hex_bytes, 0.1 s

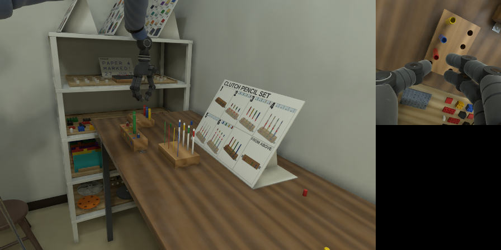R -213 280 1244, -1 100 -6, -66 -6 -75, 20, tips 0 -22 176, 15 21 178, -15 20 178. Base. Camera 412, 2 32 95, 100 -5 0

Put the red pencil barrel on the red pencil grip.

7FA7FE816800800800DDE800800800800800800800800800800800800
